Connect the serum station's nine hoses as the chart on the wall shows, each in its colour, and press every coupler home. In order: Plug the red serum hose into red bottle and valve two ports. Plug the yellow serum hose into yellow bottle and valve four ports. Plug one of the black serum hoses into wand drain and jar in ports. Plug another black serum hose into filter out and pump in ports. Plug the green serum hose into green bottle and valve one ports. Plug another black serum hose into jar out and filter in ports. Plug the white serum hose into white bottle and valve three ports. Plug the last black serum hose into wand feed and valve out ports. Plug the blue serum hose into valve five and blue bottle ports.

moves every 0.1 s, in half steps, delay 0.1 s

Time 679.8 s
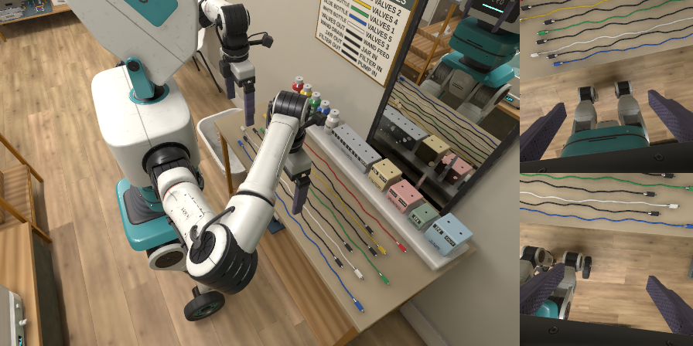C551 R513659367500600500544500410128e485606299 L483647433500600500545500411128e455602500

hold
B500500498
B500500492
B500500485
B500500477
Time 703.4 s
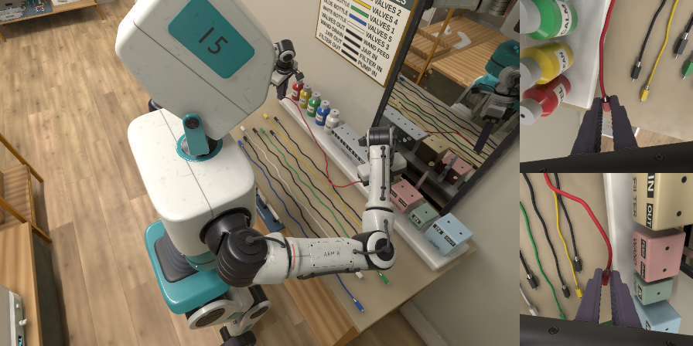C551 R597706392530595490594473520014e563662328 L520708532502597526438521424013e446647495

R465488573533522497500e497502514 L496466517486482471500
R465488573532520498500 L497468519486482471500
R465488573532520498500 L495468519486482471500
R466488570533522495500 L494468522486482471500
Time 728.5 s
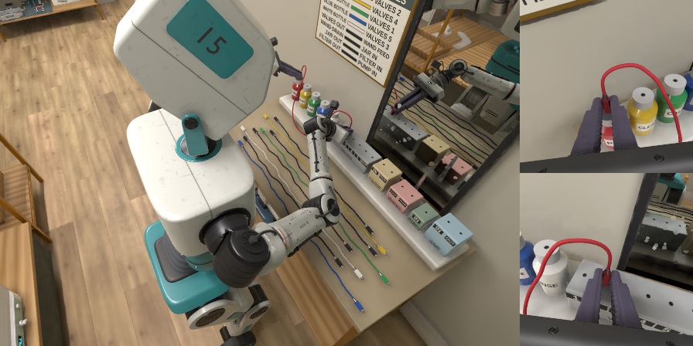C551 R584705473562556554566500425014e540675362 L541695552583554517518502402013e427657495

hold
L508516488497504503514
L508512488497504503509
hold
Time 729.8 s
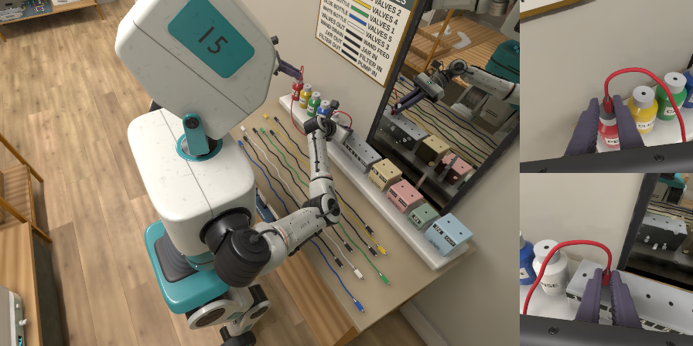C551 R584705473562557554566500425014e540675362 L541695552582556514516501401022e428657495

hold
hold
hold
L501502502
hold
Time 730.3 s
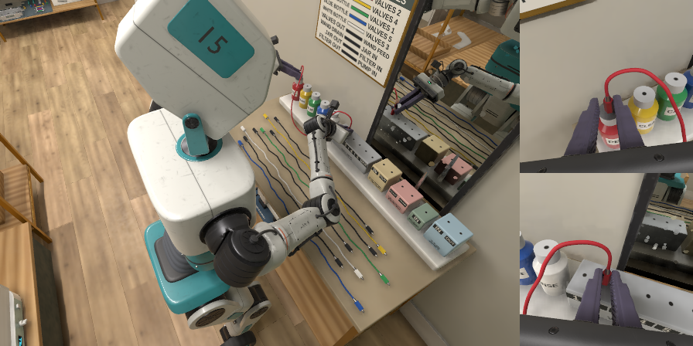C551 R584705473562557554566500425014e540675362 L541695553582556514516501401022e428657495

hold
hold
L497498497499500503500
L495496493495500504500
L496498495497498503500
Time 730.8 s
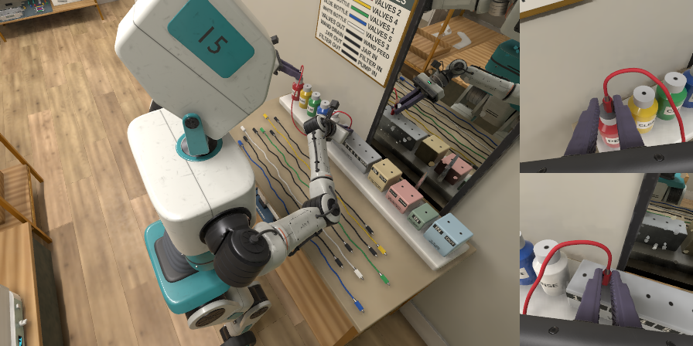C551 R584705473562557554566500425014e540675362 L541695552581557514516501401022e428657495

hold
L501500502500500500500
L501500502
L500500500500500500478
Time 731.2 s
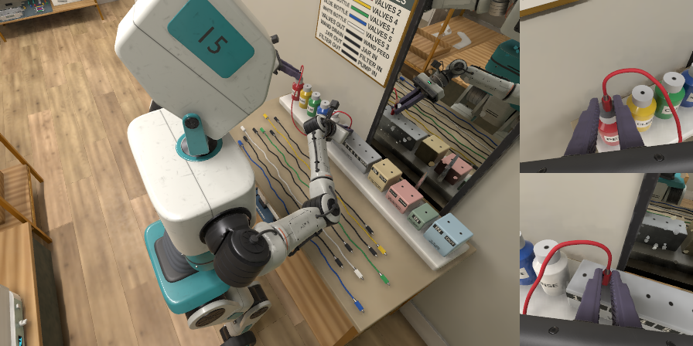C551 R584705473562557554566500425014e540675362 L541695552581558514517500401022e428656495

hold
L500500500
hold
hold
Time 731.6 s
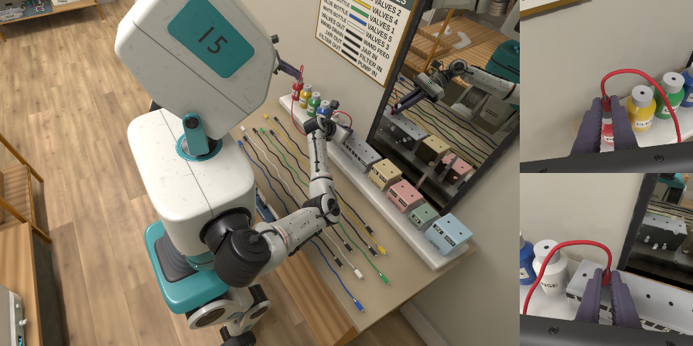C551 R584705473562557554566500425014e540675362 L541695552580558514517500401014e428656495

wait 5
L502498499
hold
hold
L502510499
L502520499
L502528499
L502534499
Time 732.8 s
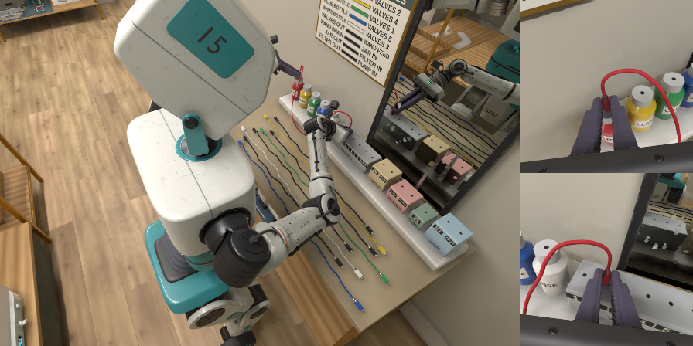C551 R584705473562557554566500425014e540675362 L541695552581557514517500401013e428656495

L502534499
hold
L502524499
L502512499
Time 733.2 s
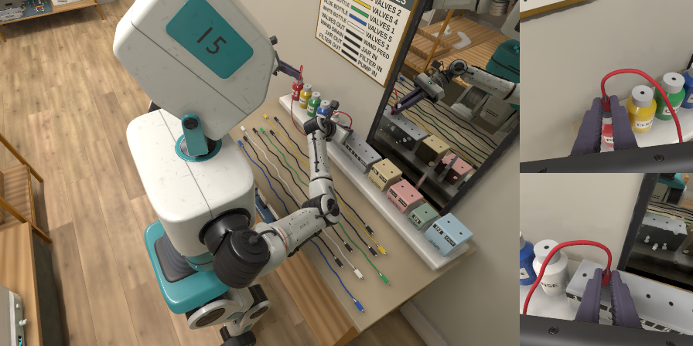C551 R584705473562556554566500425014e540675362 L540695552582555515517500402013e427657495

L504506498
L504502498
hold
hold
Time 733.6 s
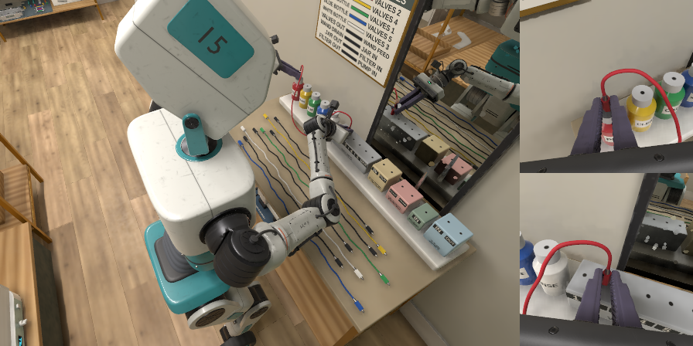C551 R584705473562557554566500425014e540675361 L541695552581558514517500402013e428656495

R500502500500500500514 L504500498500502500514
R500502500500500500510 L502500499500502500510
hold
hold
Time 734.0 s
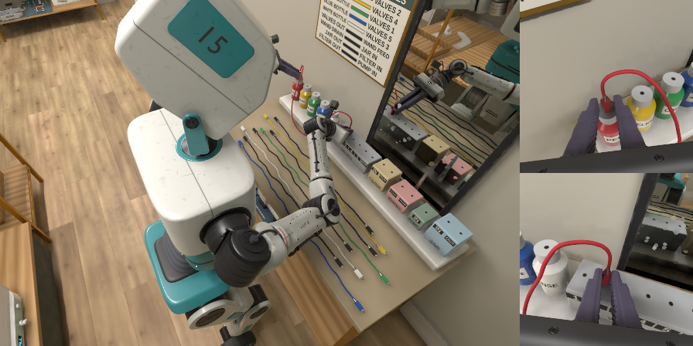C551 R584705473562556554566500425014e540675361 L541695552581558514516500401026e428656495

hold
hold
R491498493 L488500496e486492502
R474496478 L467498494e461484501
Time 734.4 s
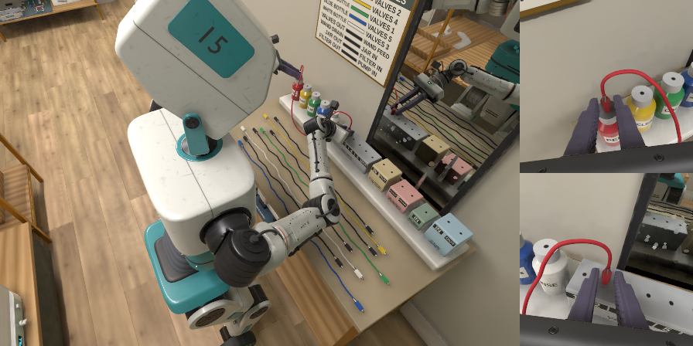C551 R584705472562557554566500425024e540675361 L541695552581558514516500401023e428656495

R457494463494496502500 L454494493502502506500
R444490453482488503500 L449496491506510515500
R440492447472484505500 L451498490510516524500
R438494443468482506500e520488485 L454496493513518527500
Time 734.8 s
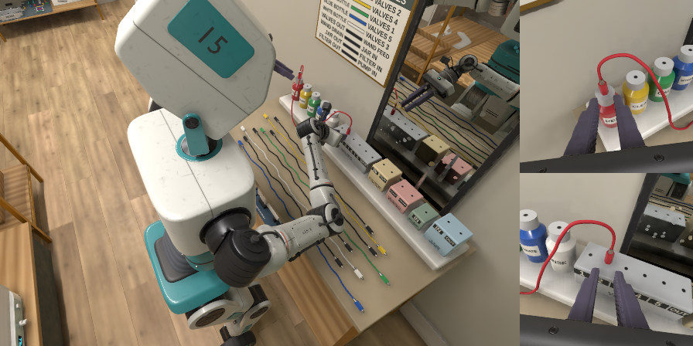C551 R576704465559560553569497427024e542679356 L532694550578561513513503401023e421652495

R443494439468480506500 L458496491514518529500
R451494433466480507500 L458496491514518529500
R464496428466480507500 L458496491514518529500
R480498424466480507500 L456498492514518529500
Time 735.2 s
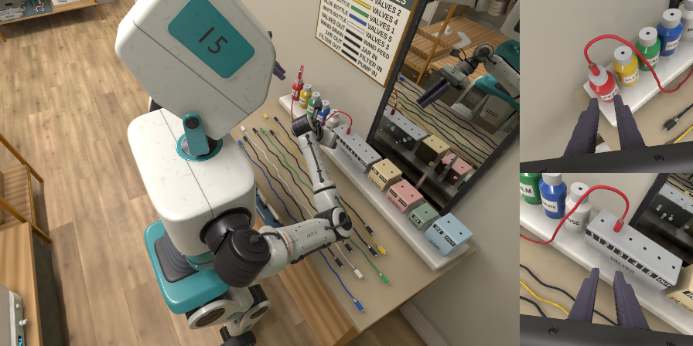C551 R562702450548576544580483442024e546677352 L521693548563577510496516401023e419649495

R497502419466480507500 L457500489512518530500
R515502419468480506500 L458502487512518530500
R526504420468480506500 L462504485514520529500
R534506424466480507500 L461506483514518529500
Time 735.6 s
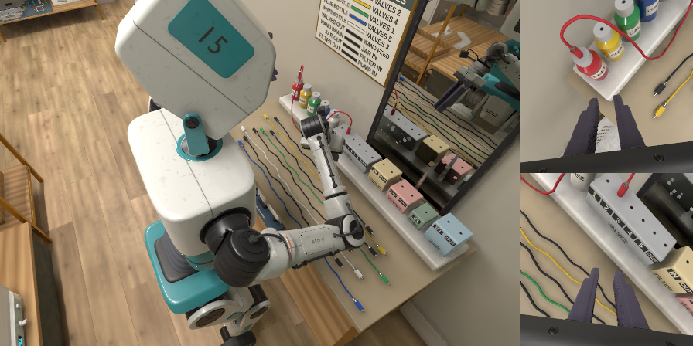C551 R563703432539587531588475460024e552674345 L512693545546588511478523405023e420646496

R536506425466480507500e532462468 L465512477512518530500
R536506425467482505500e538446461 L470518473511518528500
R536506425467482505497e536440462 L479522470513518527497
R536506425468482506500e531438464 L487528468514518529500
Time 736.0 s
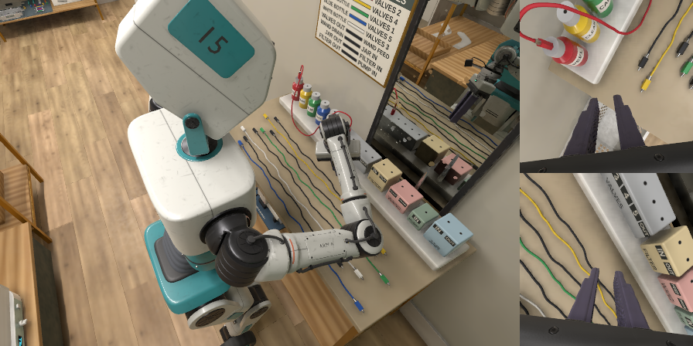C551 R571704416532594514594471481024e559667337 L505696540528595515460526412023e420645496

R536508425468480506500e526438468 L497530467514518529500
R536508425468480506500e520442470 L502532467514518529500
R536506425468482506500e515444474 L502534469512518530500
R536506425468482506500e512448476 L504534472512518530500
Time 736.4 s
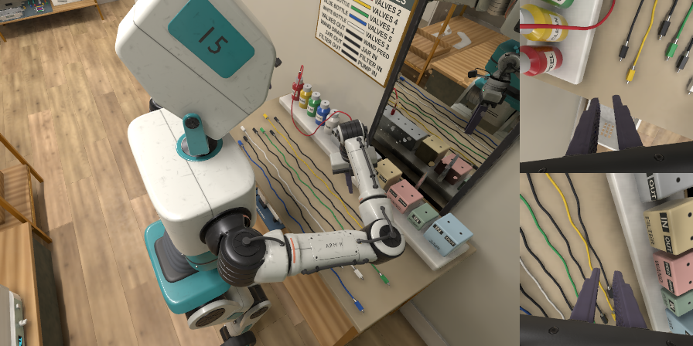C551 R579706400527596496596473502021e565654329 L504703533510597522443524421020e425646496

R535508426468480506500e508460482 L505536474513518527500
R535508427468480506500e506462487 L505536474513518527500
R535512427468482506500e503478486 L503538475514518529500
R535520427468482506500e502484488 L504538477514518529500
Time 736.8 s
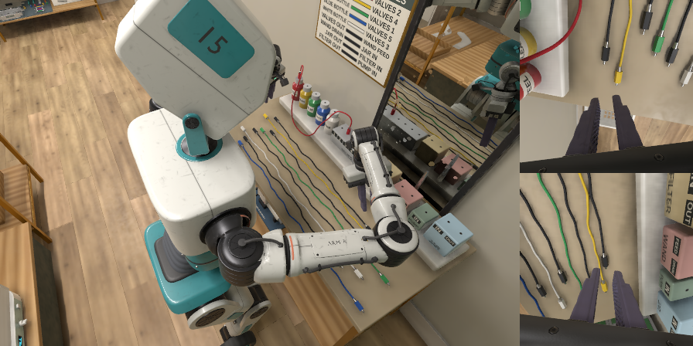C551 R587708383525594476596480522021e567644325 L505711527493595532428517432020e434649496

R532534431468480506500e501486497 L503540480513518527500
R529546439469480504500e500502504 L501542482513518527500
R524550452472482505500 L502538484513516527500
R517550467476486505500 L503532486511514521500
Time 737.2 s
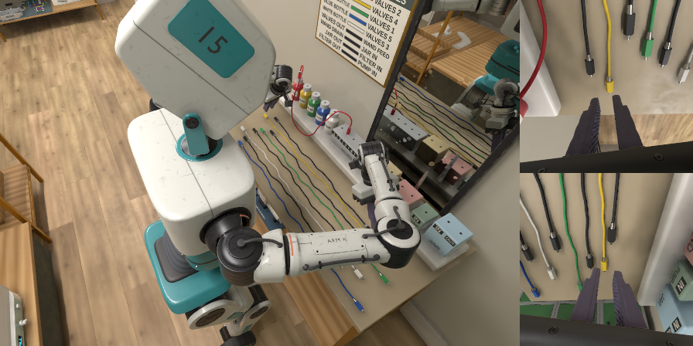C551 R593714370525588460592490538021e567642324 L505718524480589542418508443020e444653495

R510544481482488503500 L500526489507510517500
R504532488487490501500 L500518494505508513500
R504518494491494499500 L500510496
R501508497 L501504497501502502500
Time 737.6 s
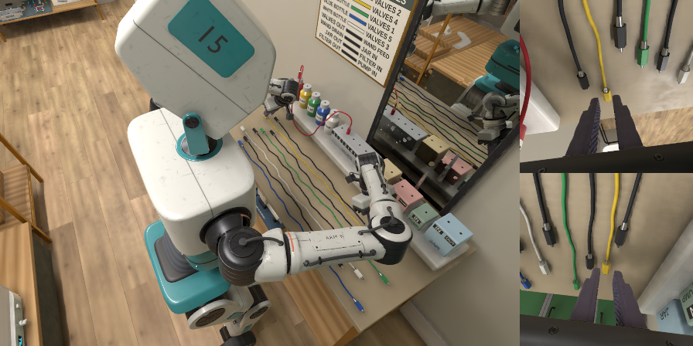C551 R596724365527582450588500547021e566647327 L506724521472582549413499451020e451656493

R500502500
hold
hold
R503514492503498501500 L495514509502498499500
R509526485503496501500 L490526517502496499500
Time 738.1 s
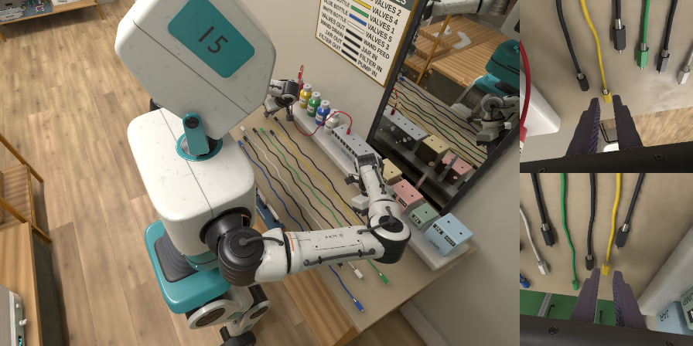C551 R596725365528581449588500548021e566647328 L506725521472582550413499451020e451656492

R510530483 L488530518
R507526486500498500500 L492526516
R503520490 L494520511
R501514497 L497514503
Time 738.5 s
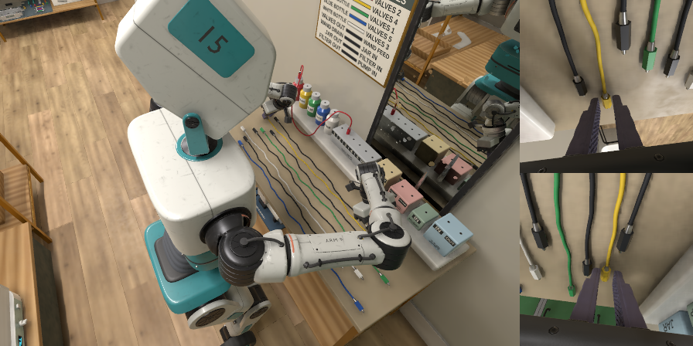C551 R598731362528582450587500549021e566650325 L504730525471582550414500450020e450658492

L500508500
R500504500
hold
R500504500500500500480 L500504500500500500480
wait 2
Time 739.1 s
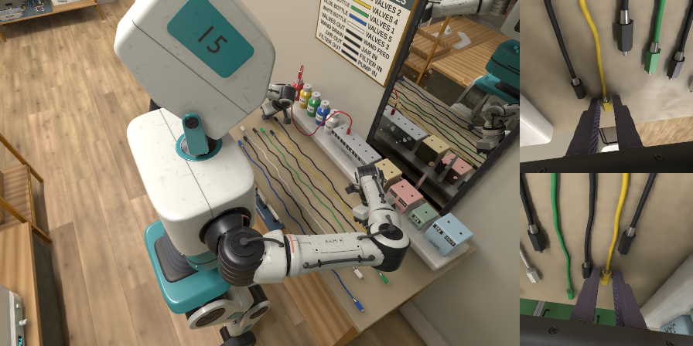C551 R598732361529582450587500550021e566651325 L503732525471582550414500450020e450659492

hold
hold
hold
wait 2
R500480506 L500480496
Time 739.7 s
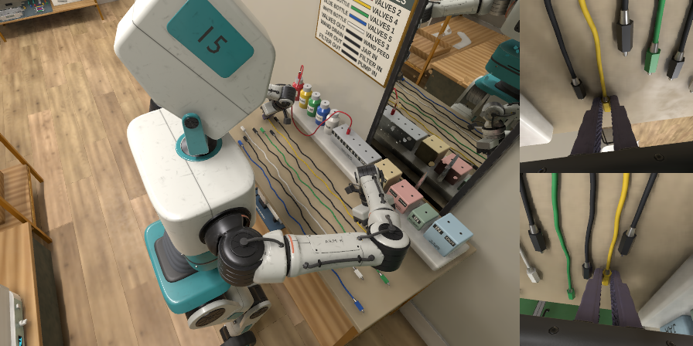C551 R598732361529582450587500550014e566651325 L503732525471582550414500450013e450659492

R497456514503502501500 L500456489499500498500
R492436523513508499500e506464487 L502444488495494487500
R490430528524514495500e506458478 L503446490489486479500e471470514
R490434539530520494500 L503448492486482476500
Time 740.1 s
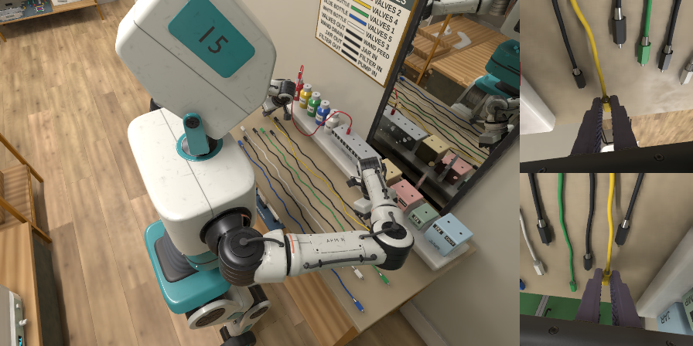C551 R597724364528584453588498548014e567647324 L503725523474583549414503448013e447656493

R488444546531520496500 L503450492487482473500
R487454553531520496500 L504454494486482471500
R484460556530520494500 L506452498486482471500
R484470561530520494500 L504452500486482471500
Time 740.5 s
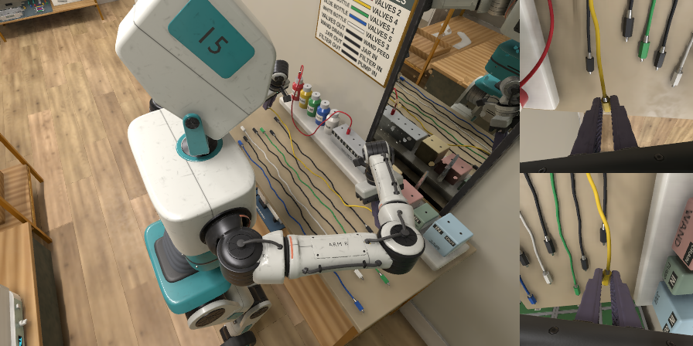C551 R594711374526592470593485532014e568641320 L504714522486592537424514437013e438651496

R482478563533520495500 L504452498486482471500
R481484564533520495500 L504454500486482471500
R482486563532520494500 L504454505487482473500
R481488564530520494500e500498504 L506454510487482473500
